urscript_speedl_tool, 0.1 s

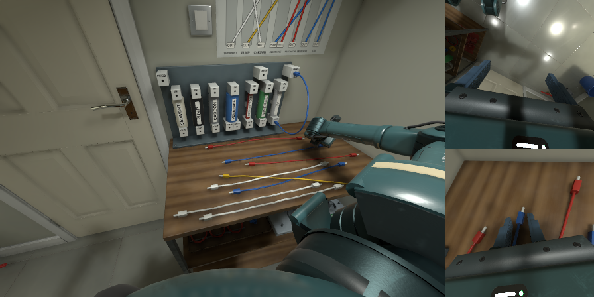R 480 424 592, 58 67 46, 61 2 -79, 30. L -466 249 -72, 0 100 0, -83 0 -55, 110. Base. Head -34 38. Camera 459, 0 61 79, 100 0 0

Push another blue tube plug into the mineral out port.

speedl(in_tool([-0.024, 0.001, 0.059, 0.00, 0.00, 0.00]), a=5) # right
rq_move(185) # right
speedl(in_tool([0.000, 0.000, 0.000, 0.00, 0.00, 0.00]), a=5) # left
rq_move(0) # left
set_base([0.000, 0.000, 0.00])
set_head([0.00, 0.00])
